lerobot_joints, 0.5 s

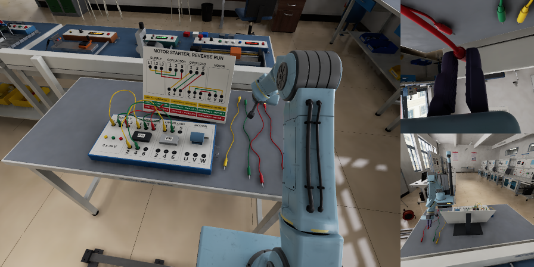R joints -5 47 -2 89 -38 12 43, 743 24 888, 57 -8 -82, 16 99 1, 11. Torso joints 496. Base. Head 8 50. Camera 16 195 1479, 64 9 -76, 14 -99 0
{"j1.pos": -5.1, "j2.pos": 47.4, "j3.pos": -1.7, "j4.pos": 89.3, "j5.pos": -37.6, "j6.pos": 12.3, "j7.pos": 42.5, "grip.pos": 15, "t1.pos": 496.0, "forward.pos": 0.0, "left.pos": 0.0, "turn_left.pos": 0.0, "pan.pos": 8.0, "tilt.pos": 49.9}

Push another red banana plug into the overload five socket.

{"j1.pos": -10.7, "j2.pos": 36.3, "j3.pos": -2.4, "j4.pos": 94.7, "j5.pos": -30.4, "j6.pos": 43.5, "j7.pos": 49.1, "grip.pos": 0, "t1.pos": 495.5, "forward.pos": 0.0, "left.pos": 0.2, "turn_left.pos": 0.0, "pan.pos": 8.0, "tilt.pos": 49.9}
